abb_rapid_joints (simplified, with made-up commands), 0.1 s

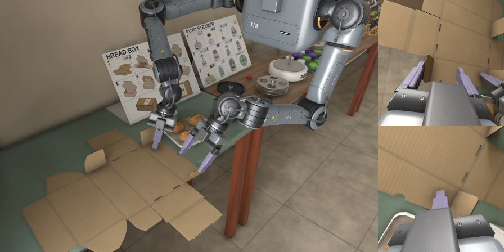R joints 81 25 -110 88 -57 -27 114, 558 -127 818, 36 -2 -93, 55 -80 23, 0. L joints 13 2 -15 100 -34 -76 51, 567 72 872, 53 -20 -83, -5 -98 20, 80. Torso joints 423. Camera 1133 603 1520, -59 -58 -56, -71 71 1
T_ROB_R: MoveAbsJ [81.2,24.9,-109.9,88.2,-56.8,-26.6,114.2], v10, fine, tool0;
T_ROB_R: g_MoveTo 0.0;
T_ROB_L: MoveAbsJ [13.3,1.6,-15.1,100.2,-33.7,-75.9,51.5], v10, fine, tool0;
T_ROB_L: g_MoveTo 79.9;
Set_torso [423.5];

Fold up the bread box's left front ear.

T_ROB_R: MoveAbsJ [80.6,24.8,-110.2,87.9,-56.0,-26.8,113.9], v40, fine, tool0;
T_ROB_L: MoveAbsJ [14.2,5.0,-21.7,101.4,-28.2,-74.0,53.9], v300, fine, tool0;
T_ROB_L: g_MoveTo 46.9;
